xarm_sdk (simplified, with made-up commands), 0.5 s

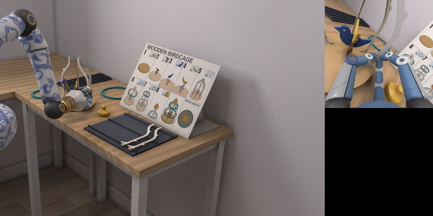R 603 196 861, 85 52 -12, 53 -85 8, 6, tips 0 -15 146, 9 5 144, -6 4 146. Base. Camera -170 -1206 1478, 60 70 -38, 78 -63 6
arm.set_servo_cartesian([602.9, 196.1, 861.4, 146.0, -81.8, 65.6])
arm.set_gripper_position(34)
arm.move_thumb(0.0, -15.1, 145.8)
arm.move_index(9.2, 4.8, 144.3)
arm.move_middle(-5.6, 4.2, 145.7)
base.move(0.0, 0.0, 0.0)

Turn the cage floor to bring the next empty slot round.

arm.set_servo_cartesian([602.8, 196.1, 861.0, 145.6, -81.7, 66.0])
arm.set_gripper_position(78)
arm.move_thumb(0.0, -19.7, 145.6)
arm.move_index(11.8, 6.2, 144.5)
arm.move_middle(-9.4, 6.6, 145.5)
base.move(-0.2, -0.1, 0.0)
